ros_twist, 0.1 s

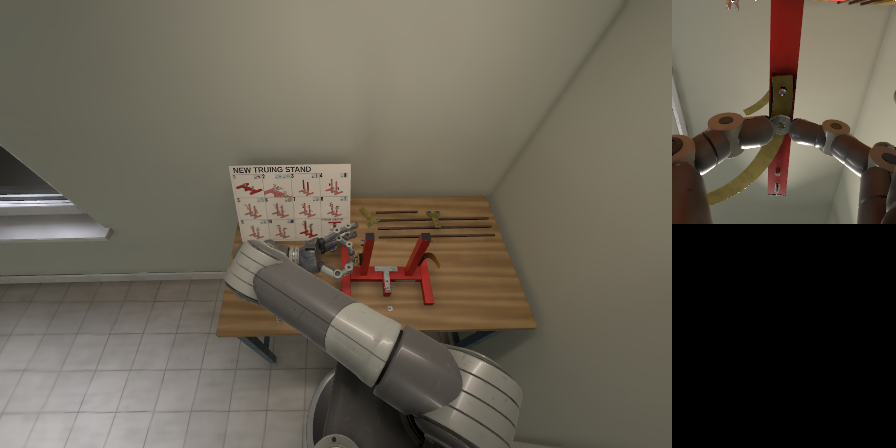R 437 209 147, 20 -98 0, 98 20 0, 12, tips 0 -21 158, 30 101 173, 0 14 160, -30 101 174. Base. Camera 9 172 981, 54 12 -83, 22 -98 0

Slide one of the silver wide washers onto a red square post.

twist: {linear: {x: 0.005, y: -0.023, z: 0.001}, angular: {x: 0.00, y: 0.00, z: 0.00}}
gripper: {position: 0.000}
thumb: {thumb_x: 0.000, thumb_y: 0.000, thumb_z: 0.000}
index: {index_x: 0.000, index_y: 0.000, index_z: 0.000}
middle: {middle_x: 0.000, middle_y: 0.000, middle_z: 0.000}
ring: {ring_x: 0.000, ring_y: 0.000, ring_z: 0.000}
cmd_vel: {linear: {x: 0.000, y: 0.000}, angular: {z: 0.00}}
